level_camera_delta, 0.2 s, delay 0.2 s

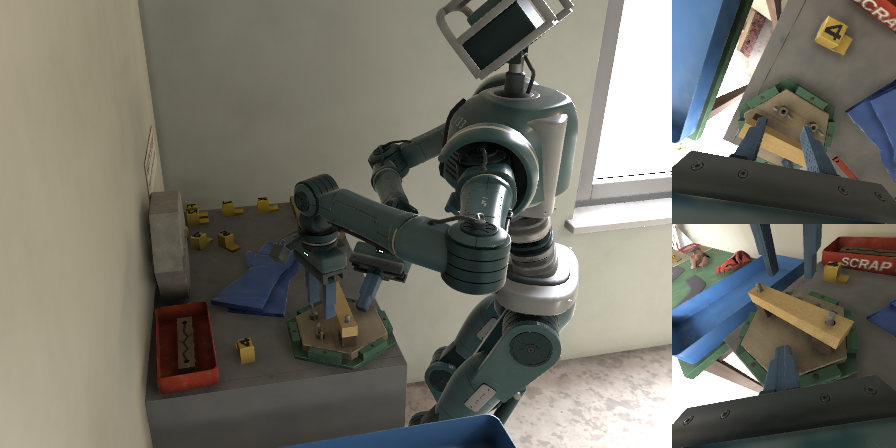R 44 677 1040, -38 55 -74, -89 0 46, 0. L -35 622 960, 1 100 0, -49 0 87, 48. Base. Camera 716, -1 44 90, 100 1 0

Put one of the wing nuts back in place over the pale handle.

R499504501501500499500 L497529496500534500500 B500500500
